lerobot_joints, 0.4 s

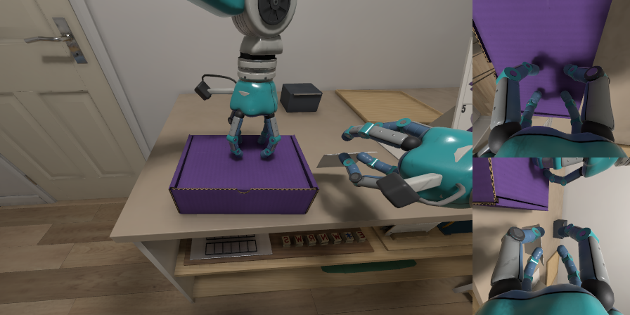R joints 41 62 -92 142 -34 -74 146, 368 -188 144, 88 29 -37, 47 -64 61, 33, tips 0 -23 123, 23 0 123, 0 23 123, -30 0 124. L joints 90 10 -96 67 -78 69 115, 437 -31 94, -9 1 -100, 71 70 -6, 54, tips 0 34 123, 33 0 123, 0 -33 123, -32 0 123. Torso joints 503. Base. Head 0 41. Camera 160 0 305, 75 0 -66, 0 -100 0
{"right_j1.pos": 40.9, "right_j2.pos": 62.1, "right_j3.pos": -92.2, "right_j4.pos": 142.2, "right_j5.pos": -33.5, "right_j6.pos": -74.3, "right_j7.pos": 146.2, "right_grip.pos": 26, "right_thumb_x.pos": 0.0, "right_thumb_y.pos": -23.0, "right_thumb_z.pos": 122.9, "right_index_x.pos": 23.1, "right_index_y.pos": 0.0, "right_index_z.pos": 123.1, "right_middle_x.pos": 0.0, "right_middle_y.pos": 23.0, "right_middle_z.pos": 123.2, "right_ring_x.pos": -30.2, "right_ring_y.pos": 0.0, "right_ring_z.pos": 123.6, "left_j1.pos": 90.0, "left_j2.pos": 10.3, "left_j3.pos": -96.4, "left_j4.pos": 67.1, "left_j5.pos": -78.0, "left_j6.pos": 69.5, "left_j7.pos": 115.5, "left_grip.pos": 43, "left_thumb_x.pos": 0.0, "left_thumb_y.pos": 34.2, "left_thumb_z.pos": 123.1, "left_index_x.pos": 33.1, "left_index_y.pos": 0.0, "left_index_z.pos": 123.4, "left_middle_x.pos": 0.0, "left_middle_y.pos": -33.2, "left_middle_z.pos": 123.4, "left_ring_x.pos": -32.4, "left_ring_y.pos": 0.0, "left_ring_z.pos": 122.8, "t1.pos": 503.4, "forward.pos": 0.0, "left.pos": 0.0, "turn_left.pos": 0.0, "pan.pos": 0.0, "tilt.pos": 41.4}

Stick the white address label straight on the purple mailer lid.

{"right_j1.pos": 44.4, "right_j2.pos": 72.7, "right_j3.pos": -89.8, "right_j4.pos": 141.5, "right_j5.pos": -28.1, "right_j6.pos": -62.0, "right_j7.pos": 149.9, "right_grip.pos": 26, "right_thumb_x.pos": 0.0, "right_thumb_y.pos": -22.8, "right_thumb_z.pos": 123.3, "right_index_x.pos": 23.5, "right_index_y.pos": 0.0, "right_index_z.pos": 122.8, "right_middle_x.pos": 0.0, "right_middle_y.pos": 23.4, "right_middle_z.pos": 123.6, "right_ring_x.pos": -23.8, "right_ring_y.pos": 0.0, "right_ring_z.pos": 123.6, "left_j1.pos": 91.9, "left_j2.pos": 12.3, "left_j3.pos": -99.4, "left_j4.pos": 77.1, "left_j5.pos": -84.2, "left_j6.pos": 64.3, "left_j7.pos": 125.6, "left_grip.pos": 44, "left_thumb_x.pos": 0.0, "left_thumb_y.pos": 34.9, "left_thumb_z.pos": 123.9, "left_index_x.pos": 33.2, "left_index_y.pos": 0.0, "left_index_z.pos": 123.5, "left_middle_x.pos": 0.0, "left_middle_y.pos": -33.1, "left_middle_z.pos": 123.6, "left_ring_x.pos": -36.3, "left_ring_y.pos": 0.0, "left_ring_z.pos": 123.8, "t1.pos": 503.8, "forward.pos": -0.1, "left.pos": 0.0, "turn_left.pos": 0.0, "pan.pos": 0.1, "tilt.pos": 41.4}
